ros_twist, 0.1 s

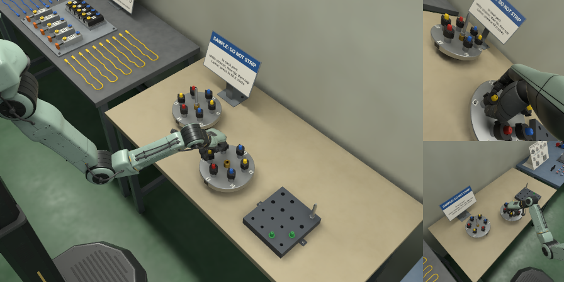R 628 -192 977, 0 0 -100, 98 22 0, 18, tips 20 30 148, 21 81 151, 8 54 76, -14 52 67. Base. Camera -74 -1051 2328, 42 51 -75, 77 -64 0

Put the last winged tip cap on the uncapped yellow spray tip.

twist: {linear: {x: 0.000, y: 0.000, z: 0.000}, angular: {x: 0.00, y: 0.00, z: 0.00}}
gripper: {position: 0.019}
thumb: {thumb_x: 0.000, thumb_y: -0.015, thumb_z: 0.001}
index: {index_x: 0.001, index_y: 0.009, index_z: 0.000}
middle: {middle_x: 0.000, middle_y: 0.000, middle_z: 0.000}
ring: {ring_x: 0.000, ring_y: 0.000, ring_z: 0.000}
cmd_vel: {linear: {x: 0.000, y: 0.000}, angular: {z: 0.00}}
